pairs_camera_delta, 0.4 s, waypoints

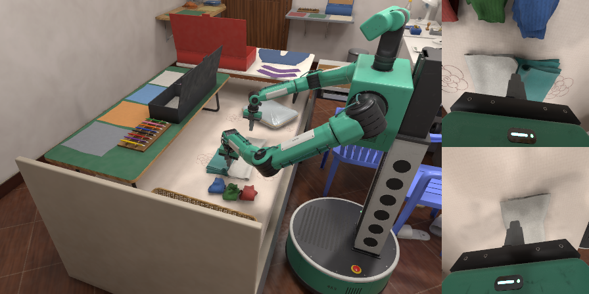R 194 -117 2013, -4 87 49, 93 21 -30, 0. L 45 96 1746, -2 72 69, -93 -27 25, 0. Base. Camera 1150, 0 -82 -57

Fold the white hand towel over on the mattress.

R: position x=+2 y=+1 z=+0 rotation rx=-0.1 ry=+3.3 rz=+2.2 grip=+40 | L: position x=-2 y=-4 z=-6 rotation rx=-0.1 ry=+0.3 rz=-0.5 grip=+40
